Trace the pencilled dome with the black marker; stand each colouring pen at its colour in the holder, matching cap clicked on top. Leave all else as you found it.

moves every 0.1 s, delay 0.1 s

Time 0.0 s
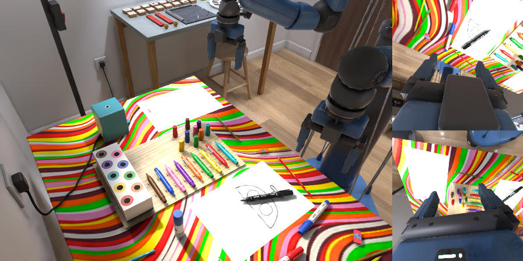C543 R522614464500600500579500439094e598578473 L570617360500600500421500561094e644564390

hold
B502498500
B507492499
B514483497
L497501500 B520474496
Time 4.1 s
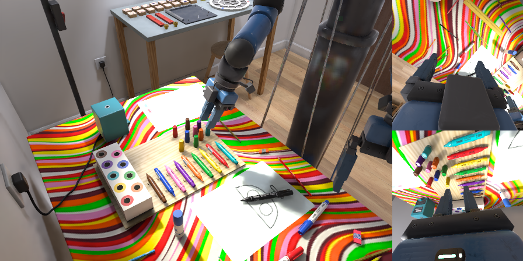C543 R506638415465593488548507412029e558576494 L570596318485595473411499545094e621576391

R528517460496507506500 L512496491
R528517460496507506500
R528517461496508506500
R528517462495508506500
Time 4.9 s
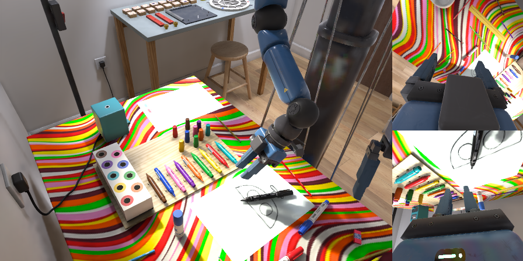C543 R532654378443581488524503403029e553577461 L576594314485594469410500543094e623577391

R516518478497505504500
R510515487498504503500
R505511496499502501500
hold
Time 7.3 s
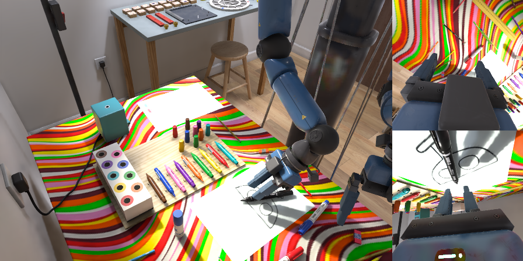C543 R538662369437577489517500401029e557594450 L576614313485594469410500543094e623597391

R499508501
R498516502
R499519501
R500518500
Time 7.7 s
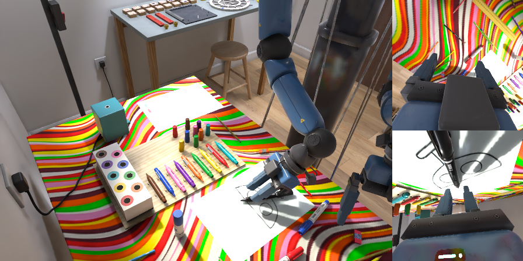C543 R538666370436576489517500401029e557594449 L576614313485594469410500543094e623597391

R500512500
R500506500
hold
hold
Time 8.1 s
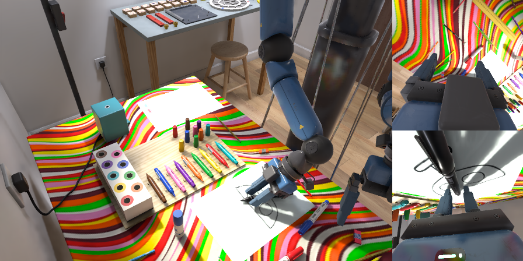C543 R538671369436576489517500401029e558593446 L576614313485594469410500543094e623597391

R500501501500499499490
R500501500500499499490
R500501500500500500490
hold
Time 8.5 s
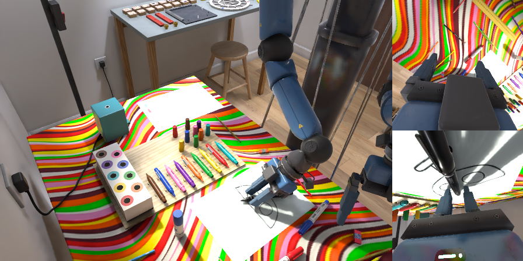C543 R538671369437577489518500402029e557593447 L576614313485594469410500543094e623597391

R500501501500500500490
R500501501500500500490
R500501500500500500492
R500501500500500500493
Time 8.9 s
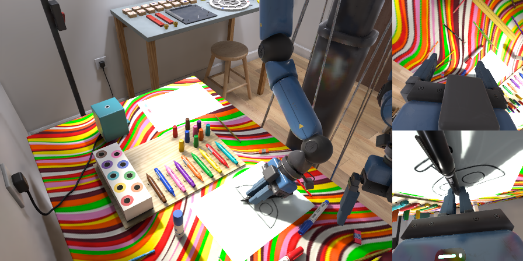C543 R538671369437576489518500402014e557593447 L576614313485594469410500543094e623597391

R500501500500500500493
hold
L500500500
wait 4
R500496501500500499500
R500490501500501498500
R500482500498503495500
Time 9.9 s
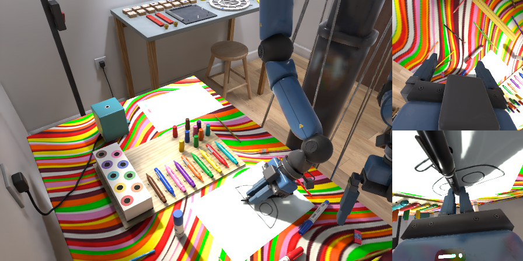C543 R538670370437577489518500402014e557594448 L576614313485594469410500543094e623597391

R500477499497505492500
R501481497495507489500
R502490495494508486500
R502496494494509485500
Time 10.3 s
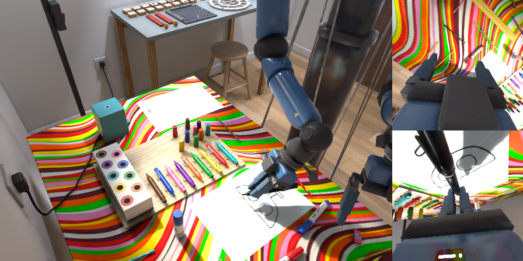C543 R538662369446583489510493401014e555595452 L576614313485594469410500543094e623597391

R502498493494509485500
R503499493494509485500
R503498493494509484500
R503498493494509484500
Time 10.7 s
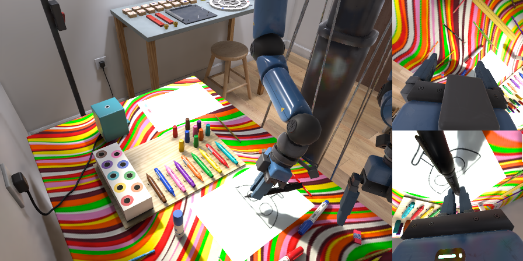C543 R539661366465593487494483402014e553595453 L576614313485594469410500543094e623597391

R503499493494509485500
R504499493493509485500
R504499493493509485500
R503499493494509485500
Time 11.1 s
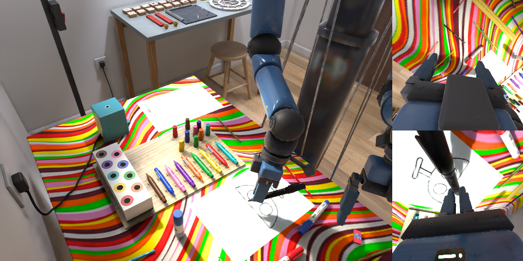C543 R541660363485597481475477406014e550596454 L576614313485594469410500543094e623597391

R503498492494508485500
R504498492493509484500
R504498493493509484500
R504498493494509485500
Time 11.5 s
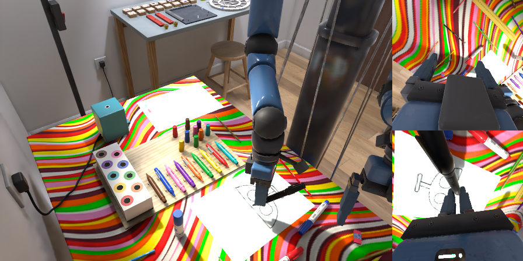C543 R542660359505596472457476413014e548596455 L576614313485594469410500543094e623597391

R504499493494509485500
R504499493494509485500
R504498492493509485500
R504498492493509485500
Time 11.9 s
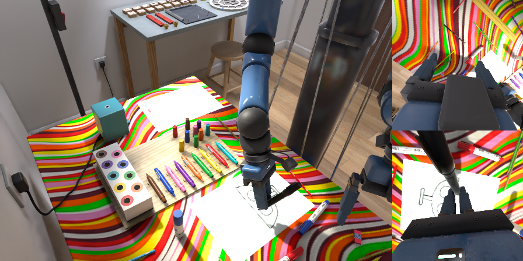C543 R544659356522589461441480422014e547596457 L576614313485594469410500543094e623597391

R504498493494508485500
R504497492494508485500
R505499492494509485500
R505504491494509485500
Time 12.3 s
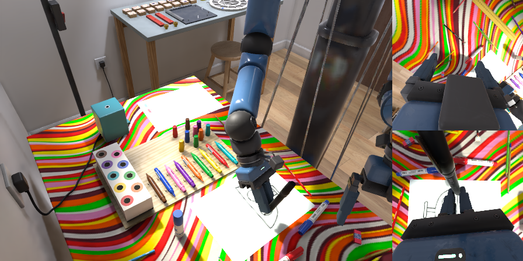C543 R546658352535578449427489432014e546597458 L576614313485594469410500543094e623597391

R505508491494508487500
R503512492495506490500
R502514494497503494500
R502509497499502497500
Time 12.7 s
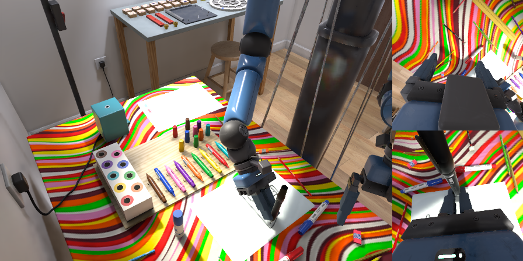C543 R548662349543566438418498442014e545596457 L576614313485594469410500543094e623597391

hold
hold
R500499500
R500500500
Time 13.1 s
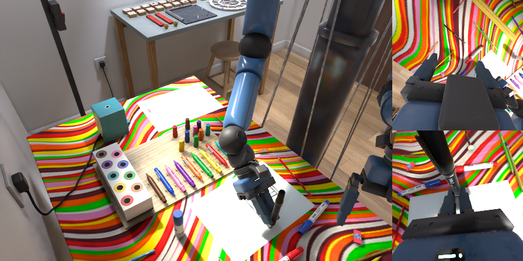C543 R548664348543564436417500444014e544596456 L576614313485594469410500543094e623597391

R500502500501499501500
R500504501
R500505501501500501500
R499505500
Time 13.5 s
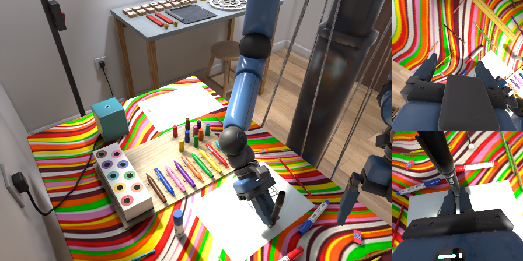C543 R548665348543565437418500443014e544596455 L576614313485594469410500543094e623597391

hold
R500502501
hold
hold
hold
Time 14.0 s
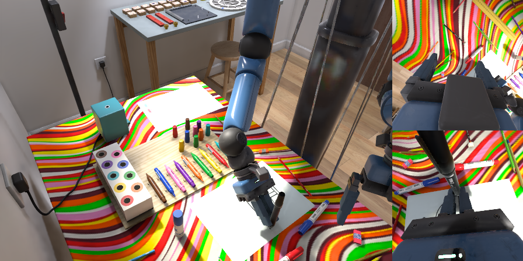C543 R548666348543565437418500443014e544596454 L576614314485594469410500543094e623597391

hold
R499502500
R498502500
R497502499
R497502499
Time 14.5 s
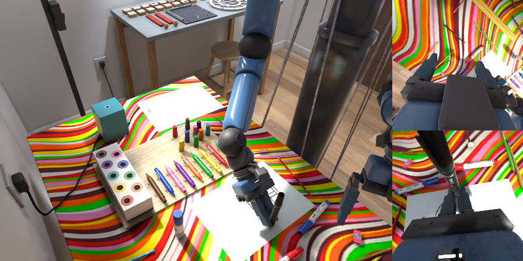C543 R547666347543565437418500443014e544595454 L576614314485594469410500543094e623597391

R497502500
R497502500
R496502500
R496502500
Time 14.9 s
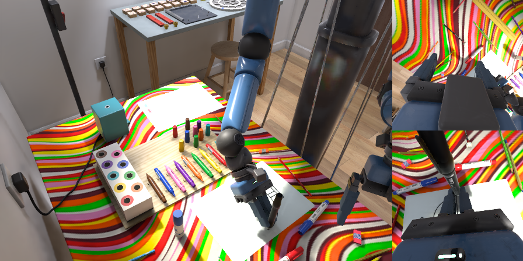C543 R546666347543565437418500443014e543595453 L576614314485594469410500543094e623597391

R497502500
R497502499
R496502499
R496502500
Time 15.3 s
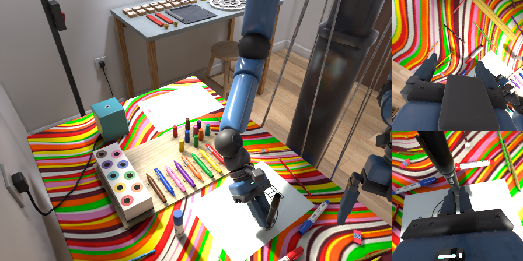C543 R545666347543565437418500443014e543595453 L576614314485594469410500543094e623597391

R496502500
R496502500
R497502500
R497502500
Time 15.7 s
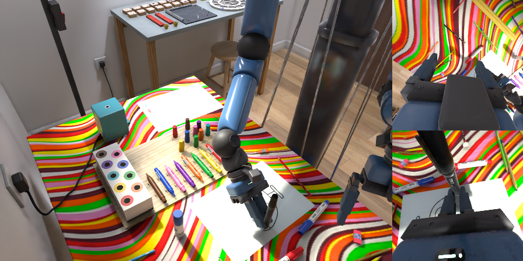C543 R544666346543565437418500443014e542595452 L576614314485594469410500543094e623597391

R497502500
R497502500
R496502500
R496502500
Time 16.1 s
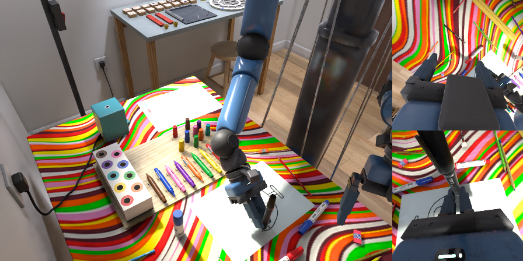C543 R542666346543565437418500443014e542595451 L576614314485594469410500543094e623597391

R497502501
R497502501
R497502500
R497502500
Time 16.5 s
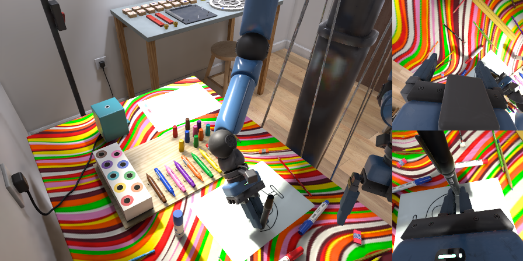C543 R541666346543565437418500443014e541594451 L576614314485594469410500543094e623597391

R497502500
R496502500
R496502500
R496502500
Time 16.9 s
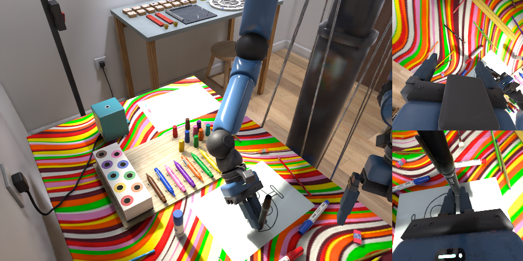C543 R540666346543565437418500443014e540594450 L576614314485594469410500543094e623597391

R496502500
R497502501
R497502501
R496502501
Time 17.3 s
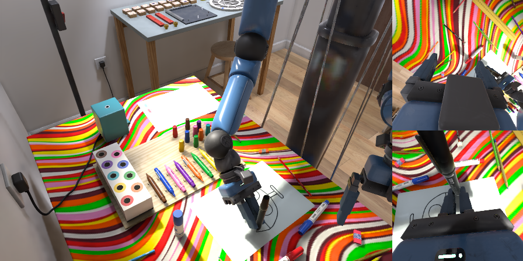C543 R538666346543565437418500443014e540594449 L576614314485594469410500543094e623597391

R496502501
R497502501
R497502500
R497502500
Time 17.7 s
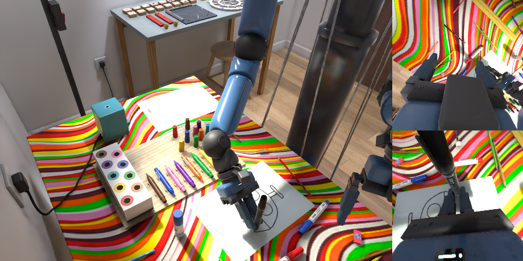C543 R537666346543565437418500443014e539594449 L576614314485594469410500543094e623597391

R497502501
R496502501
R496502501
R497502501
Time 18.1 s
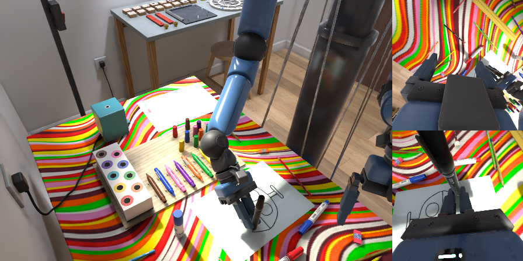C543 R536666346543565437418500443014e539593449 L576614314485594469410500543094e623597391

R497502501
R496502501
R496502501
R497502501
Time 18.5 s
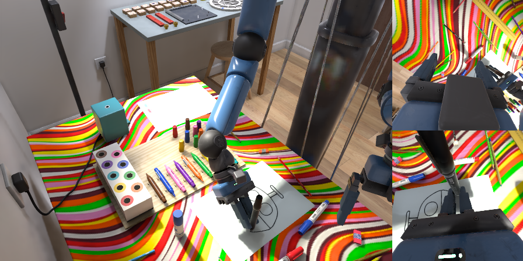C543 R535666346543565437418500443014e538593448 L576614314485594469410500543094e623597391

R497502501
R497502501
hold
R499502501
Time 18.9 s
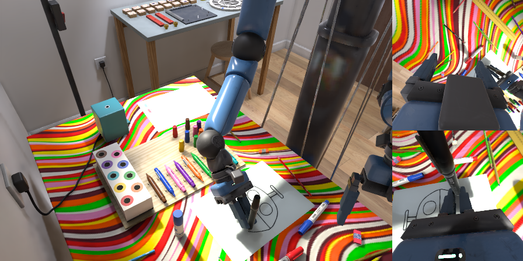C543 R533666346543565437418500443014e538593448 L576614314485594469410500543094e623597391

hold
hold
R499502502
R497502502
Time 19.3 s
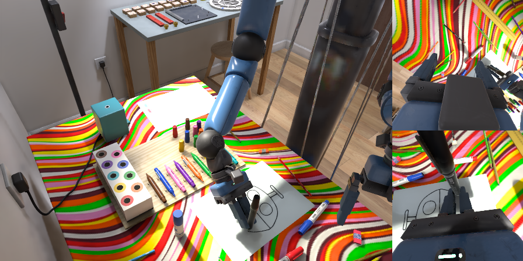C543 R533666346543565437418500443014e538593448 L576614314485594469410500543094e623597391

R497502502
R497503502
R497502502
R496502502
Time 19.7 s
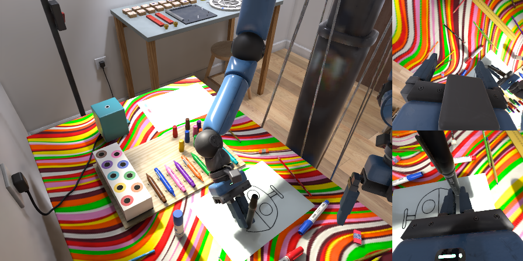C543 R532666346543565437418500443014e537593448 L576614314485594469410500543094e623597391

R497502502
R497502502
R497502502
R497502502
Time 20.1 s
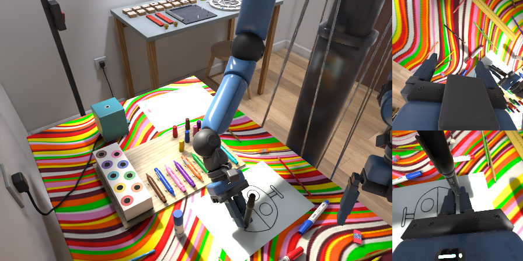C543 R530666347543565437418500443014e537593448 L576614314485594469410500543094e623597391

R497502502
R497502502
R497502503
R497502503
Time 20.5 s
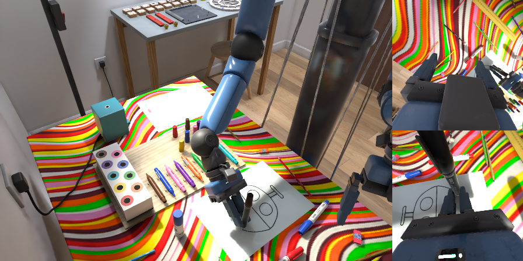C543 R529666347543565437418500443014e536593448 L576614314485594469410500543094e623597391

R497502502
R497502502
R497502503
R497502503
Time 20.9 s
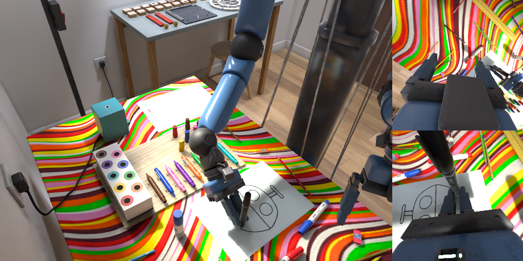C543 R528666348543565437418500443014e536593448 L576614314485594469410500543094e623597391

R498502503
R498502503
R498502503
R498502503
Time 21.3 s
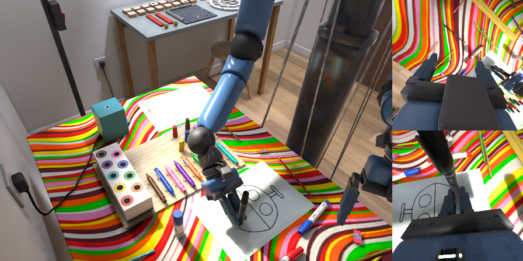C543 R527666348543565437418500443014e536593449 L576614313485594469410500543094e623597391

R498502503
R497502503
R497502503
R498502503
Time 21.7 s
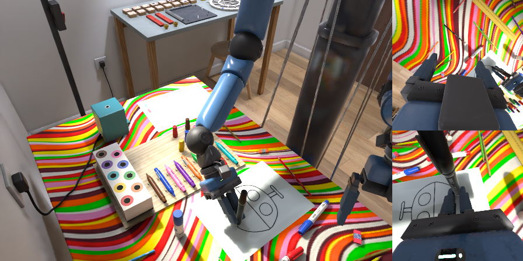C543 R526666349543565437418500443014e536593449 L576614314485594469410500543094e623597391

R498502503
R497502504
hold
R498502503
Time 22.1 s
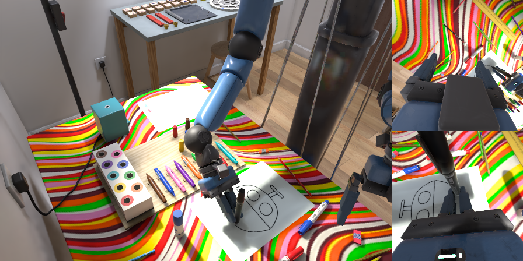C543 R525666350543565437418500443014e535593450 L576614313485594469410500543094e623597391

R498502503
R498502503
R498502504
R498502504
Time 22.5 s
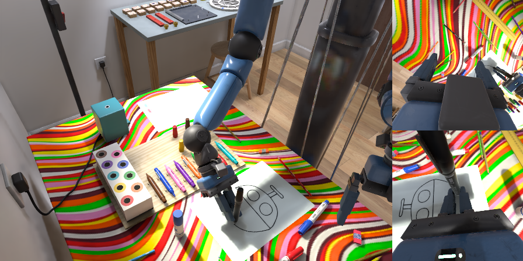C543 R524666351543565437418500443014e535593450 L576614313485594469410500543094e623597391

R498502504
R497502503
R497502503
R498502503
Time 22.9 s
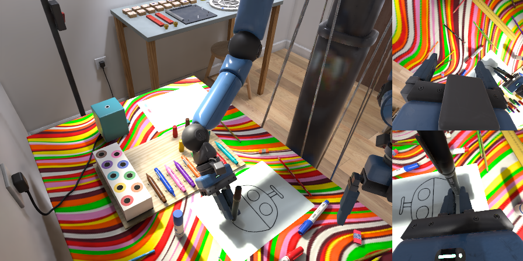C543 R523666352543565437418500443014e535593451 L576614314485594469410500543094e623597391

R498502504
R498502504
R498502504
hold
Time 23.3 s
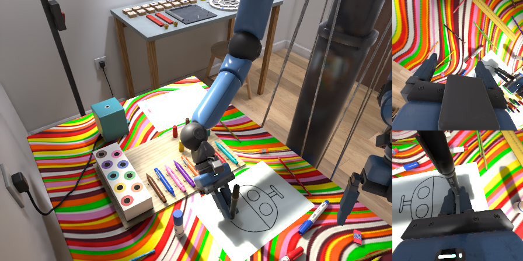C543 R522666353543565437418500443014e535594451 L576614313485594469410500543094e623597391

R499502504
R498502504
R498502504
R499502504
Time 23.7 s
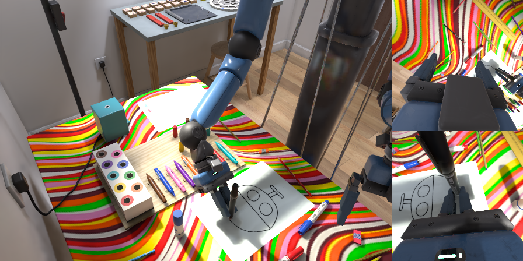C543 R521666354543565437418500443014e535594452 L576614313485594469410500543094e623597391

R499502504
R499502504
R499502503
hold
